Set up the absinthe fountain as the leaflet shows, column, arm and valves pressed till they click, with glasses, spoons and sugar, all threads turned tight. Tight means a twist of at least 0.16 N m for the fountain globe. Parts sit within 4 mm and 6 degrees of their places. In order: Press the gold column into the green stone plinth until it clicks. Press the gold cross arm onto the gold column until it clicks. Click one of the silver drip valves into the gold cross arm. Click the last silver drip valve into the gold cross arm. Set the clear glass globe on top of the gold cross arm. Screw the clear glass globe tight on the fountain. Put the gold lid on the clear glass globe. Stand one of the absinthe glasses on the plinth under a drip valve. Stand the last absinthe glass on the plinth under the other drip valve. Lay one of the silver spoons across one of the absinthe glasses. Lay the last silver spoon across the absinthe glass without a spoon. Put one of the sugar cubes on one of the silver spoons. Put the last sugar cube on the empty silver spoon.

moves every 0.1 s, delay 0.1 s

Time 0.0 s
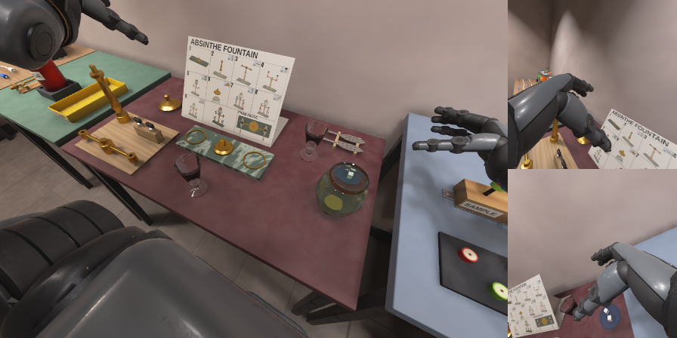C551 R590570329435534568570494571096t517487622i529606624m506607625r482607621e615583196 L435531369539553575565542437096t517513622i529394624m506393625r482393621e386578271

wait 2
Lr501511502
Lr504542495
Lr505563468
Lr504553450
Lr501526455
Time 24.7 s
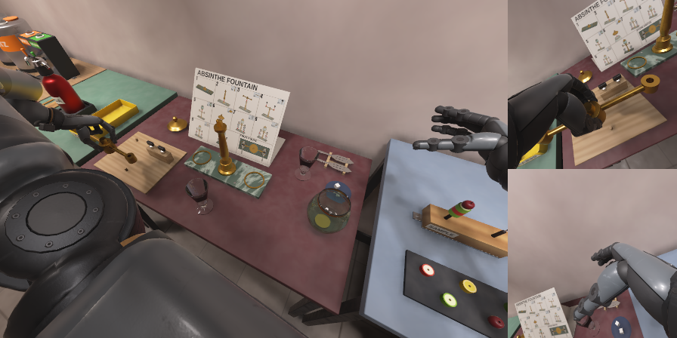C551 R590570329435535568570494571096t517487622i529606623m506607625r482607621e615583196 L372625379515599492452500412032t515478623i526430625m506428625r486457556e401534310

hold
R500499499
L500498500
hold
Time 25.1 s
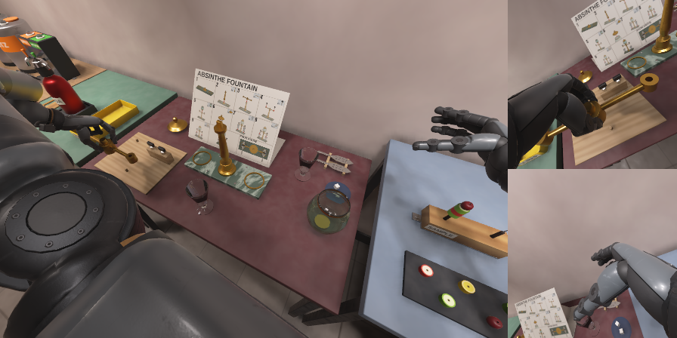C551 R590570329435535568570494571096t517487622i529606624m506607625r482607621e615583196 L371626379515599492452500412032t516478623i526430625m506428625r486457556e401534310

L506500500500497496500
L514502499499493490500
L520502499499490486500e495502496
L520500500500489485500e494501493
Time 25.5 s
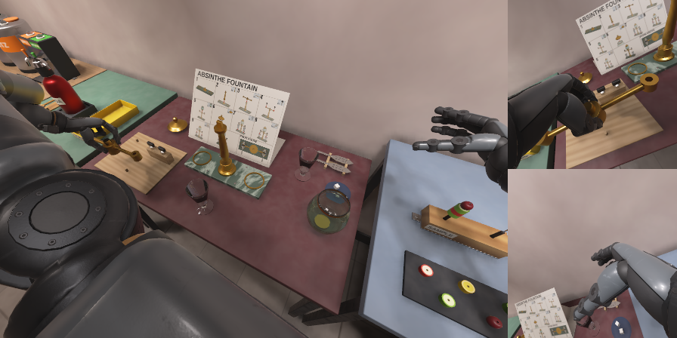C551 R590570329435535568570494571096t517487622i529606624m506607625r482607621e615583196 L376626379525597493458504409032t516478623i526430625m506428625r486457556e401534310

L519498500500489485500e496500494
L519497500499489485500e496500496
L518496501499489485500e497499495
L516494501499489485500e497499495
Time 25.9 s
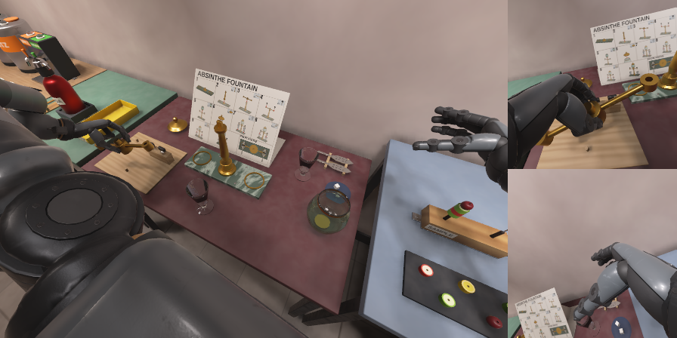C551 R590570329435535568570494571096t517487622i529606624m506607625r482607621e615583196 L385626379546589497475510404032t516478623i526430625m506428625r486457556e399534307

L515492502499489485500e497499495
L515491503499489485500
L514491503499489485500
L513489504499489484500
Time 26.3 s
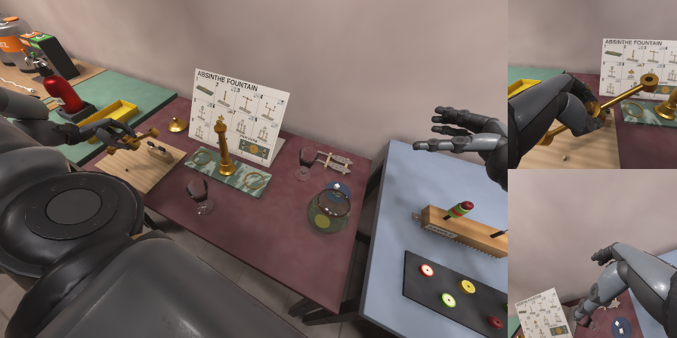C551 R590569329435535568570494571096t517487622i529606624m506607625r482607621e615583196 L392623381565576505494512401032t516478623i526430625m506428625r486457556e398533305

L511488504499489484500
L511487504499490485500
L510486504499490485500e499496495
L510485505499490485500e499496496
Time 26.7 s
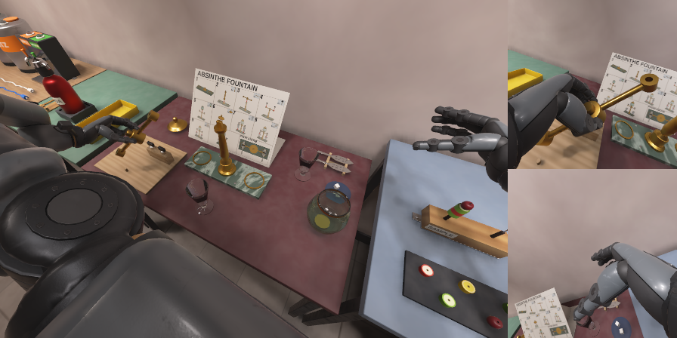C551 R590569329435535568570494571096t517487622i529606623m506607625r482607621e615583196 L398617383579560516513509401032t516478623i526430625m506428625r486457556e397532303

L509485505498490485500e499495496
L508485506498490484500
L507484506499490484500
L506484505499490484500
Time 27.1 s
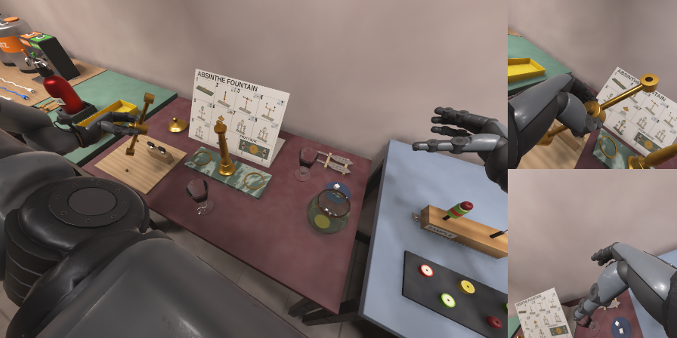C551 R590570329435535568570494571096t517487622i529606624m506607625r482607621e615583196 L402611386587541527529501404032t516478623i526430625m506428625r486457556e396531301

L506484505498491484500t510449474i498529489
L506484506498491484500
L505485506498491484500
L505485506498491484500
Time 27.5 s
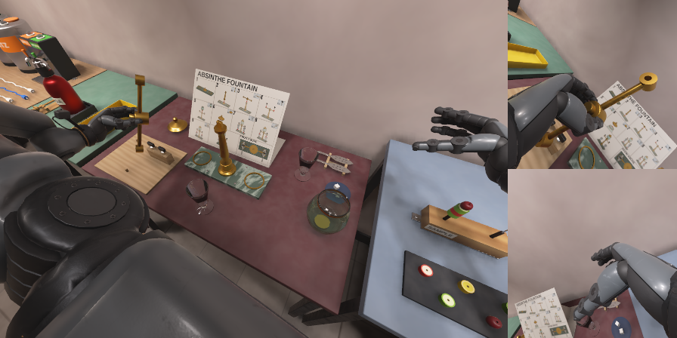C551 R590570329435535568570494571096t517487622i529606623m506607625r482607621e615583196 L404604389590520539541490409032t518478624i526430625m506429624r486457556e395529298

L505486506498491484500
L505486506498491484500
L505488506498491484500
L504489505497491484500
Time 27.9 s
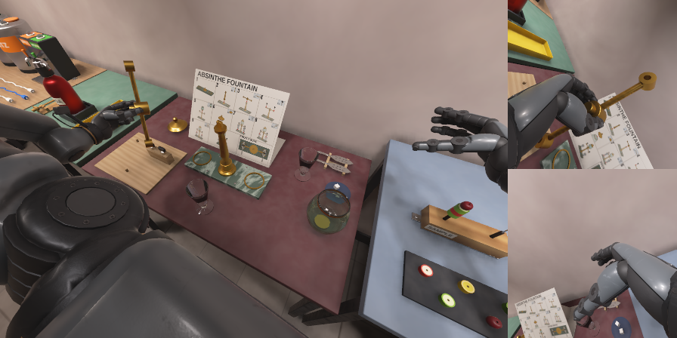C551 R590570329435535568570494571096t517487622i529606623m506607625r482607621e615583196 L406598393586500550549476416032t518478624i526430625m506429624r486457556e395528296

L504491504497492484500
L504492504497492484500
L504494504497492484500
L504495504497492484500
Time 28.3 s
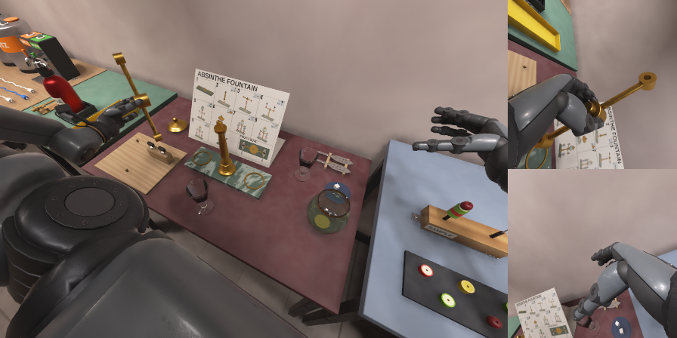C551 R590570329435535568570494571096t517487622i529606624m506607625r482607621e615583196 L408594395577483561552460424032t518478624i526430625m506429624r486457556e394527294

L504497503496491484500
L504499502496491484500
L505502500496492484500
L505504500496492484500
